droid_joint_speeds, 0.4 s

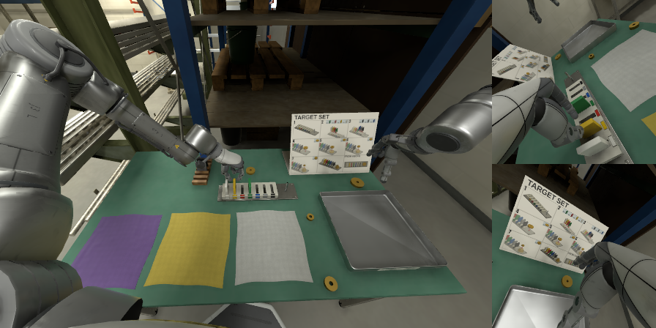R joints 68 86 -62 111 -111 66 -124, 594 -345 253, 0 0 -100, 99 -14 0, 104, tips 9 -10 133, 25 112 135, 7 113 135, -11 113 131. L joints 103 56 -138 112 33 7 51, 576 144 105, 2 1 -100, -25 97 0, 6, tips 16 -35 134, 17 -67 135, 7 -47 77, -11 -44 71. Torso joints 733. Base. Head 10 44. Camera 136 13 636, 71 13 -70, 18 -98 0

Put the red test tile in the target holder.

[0.00, 0.00, 0.00, 0.00, 0.00, 0.00, 0.00, 0.00, 0.000, 0.000, 0.000, 0.000, 0.000, 0.000, 0.000, 0.000, 0.000, 0.000, 0.000, 0.000, 0.02, 0.01, -0.01, 0.00, 0.01, 0.00, 0.01, 0.92, -0.003, 0.005, -0.001, -0.002, -0.003, 0.000, 0.000, 0.000, 0.005, 0.000, 0.000, 0.000, 0.000, 0.000, 0.000, 0.000, 0.00, 0.00]
